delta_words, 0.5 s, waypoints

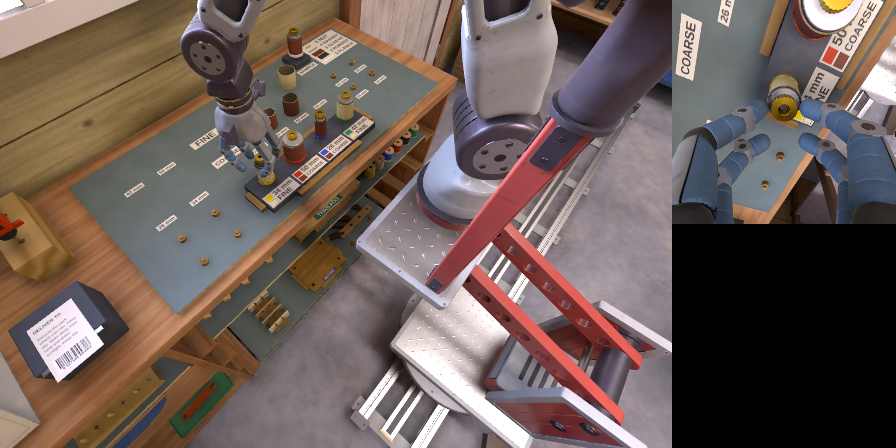R -163 507 436, 0 100 0, 96 0 -29, 28, tips 18 -22 147, 18 22 147, -18 22 146, -18 -22 146. Base. Camera 1444, 1 87 49, 100 -1 0

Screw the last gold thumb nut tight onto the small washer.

R right 0 cw 2 close 8t500506500i500495500m500495500r500504500 B500500499
